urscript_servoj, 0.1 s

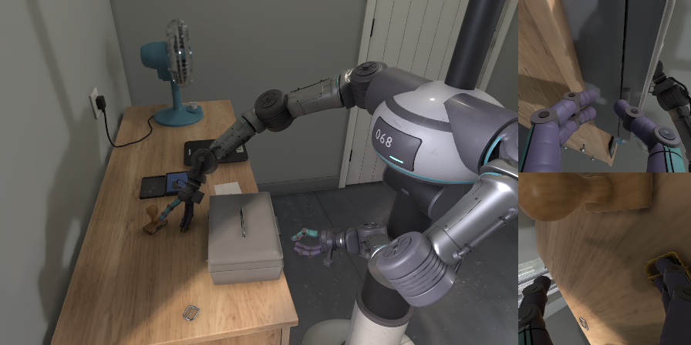R joints 64 43 82 45 145 23 -66, 491 -293 42, 64 32 -69, -62 -31 -72, 80, tips 0 -48 96, 8 44 98, -8 44 98. L joints 61 5 47 105 -32 73 115, 250 -86 51, 68 -65 -34, 25 -23 94, 13, tips 0 13 96, 8 -11 97, -8 -11 97. Torso joints 382. Camera 586 413 642, -36 -75 -55, -90 43 0
servoj([1.1114, 0.7555, 1.4357, 0.7932, 2.5365, 0.3953, -1.1546]) # right
rq_move(9) # right
set_thumb([0.000, -0.048, 0.096]) # right
set_index([0.008, 0.044, 0.098]) # right
set_middle([-0.008, 0.044, 0.098]) # right
servoj([1.0655, 0.0938, 0.8181, 1.8406, -0.5656, 1.2728, 2.0098]) # left
rq_move(216) # left
set_thumb([0.000, 0.013, 0.096]) # left
set_index([0.008, -0.011, 0.097]) # left
set_middle([-0.008, -0.011, 0.097]) # left
set_torso([0.382])

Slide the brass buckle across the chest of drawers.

servoj([1.0650, 0.8480, 1.4963, 0.8470, 2.5531, 0.4195, -1.2262]) # right
rq_move(0) # right
set_index([0.008, 0.048, 0.096]) # right
set_middle([-0.008, 0.048, 0.096]) # right
servoj([1.0660, 0.0933, 0.8186, 1.8404, -0.5644, 1.2722, 2.0094]) # left
set_index([0.008, -0.012, 0.097]) # left
set_middle([-0.008, -0.012, 0.097]) # left
